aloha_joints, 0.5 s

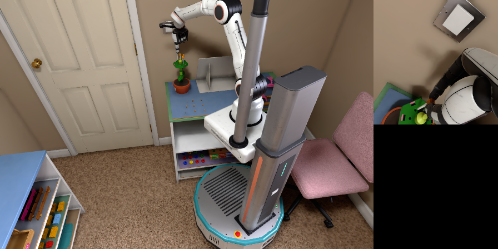R joints -3 27 84 -41 46 38, 780 -11 1088, 0 2 -100, 87 -49 -1, 0, tips 21 50 176, 23 79 178, 9 63 92, -15 60 81, -31 59 74. Torso joints 576. Base. Camera -574 730 1766, 64 -37 -67, -53 -85 -4
[-0.051, 0.473, 1.470, -0.708, 0.807, 0.658, 0.00, 0.021, 0.050, 0.176, 0.023, 0.079, 0.178, 0.009, 0.063, 0.092, -0.015, 0.060, 0.081, -0.031, 0.059, 0.074, 0.576, 0.000, 0.000, 0.000]

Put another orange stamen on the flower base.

[-0.053, 0.472, 1.493, -0.719, 0.773, 0.697, 0.00, 0.022, 0.057, 0.175, 0.024, 0.072, 0.176, 0.009, 0.063, 0.092, -0.015, 0.060, 0.081, -0.030, 0.059, 0.074, 0.576, 0.000, 0.000, 0.000]
